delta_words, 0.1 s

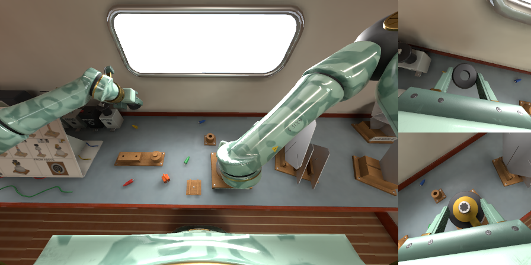R 133 401 229, 27 78 56, 91 -1 -42, 72. L -294 386 471, 2 80 60, 100 -1 -1, 53. Base. Head 0 52. Camera 571, 0 79 62, 100 0 0

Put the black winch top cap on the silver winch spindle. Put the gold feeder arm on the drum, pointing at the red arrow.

R left 1 up 4 near 3 L right 4 up 2 near 2 tipaway 0 close 10 B500500500 E501500
